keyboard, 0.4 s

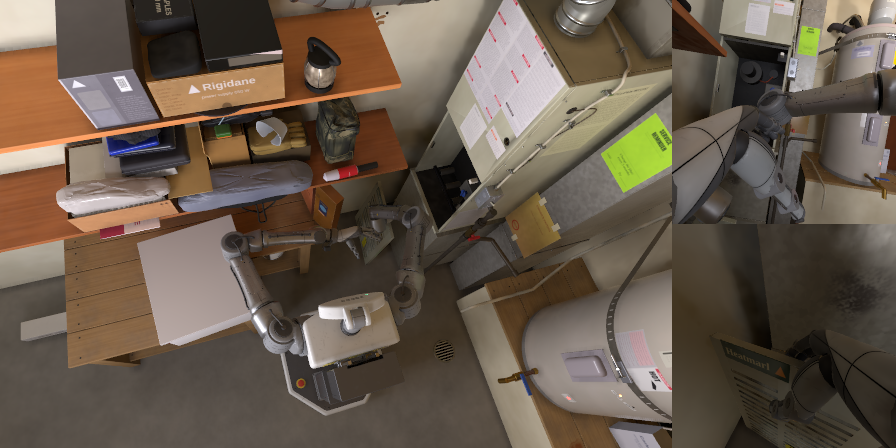R 428 1978 885, -24 83 50, 95 9 31, 57, tips 14 20 134, 24 101 135, 6 84 136, -11 79 131. L 285 1585 537, 74 50 -44, -66 49 -56, 104, tips 9 10 133, 25 -112 135, 6 -113 135, -11 -113 131. Camera 2460, 8 92 37, 100 -9 0

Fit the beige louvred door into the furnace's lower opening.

R> x6 thumb 1 5 0
